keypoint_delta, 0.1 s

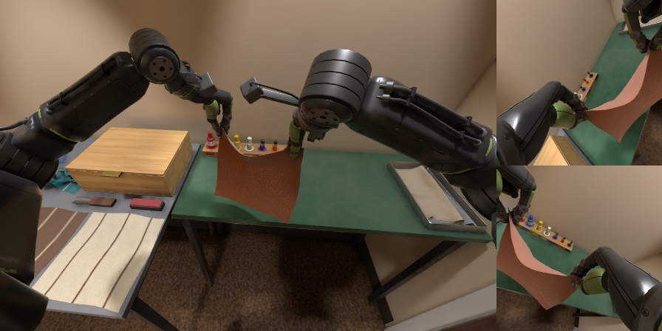R 105 274 354, -3 100 10, 25 -9 96, 0, tips 16 37 126, 25 51 126, 8 50 127, -10 43 56, -22 42 51. L -69 276 445, 3 100 6, -64 6 -76, 0, tips 16 -38 126, 24 -51 126, 7 -49 127, -10 -43 56, -22 -42 50. Base. Head 10 42. Camera 566, 0 67 74, 100 0 0

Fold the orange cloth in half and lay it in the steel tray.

R500500500t501517494i498494498m498490495r500500500l501499500 L500500500t500484494i498507497m499508496r500500500l500500500 B522500449 E501500
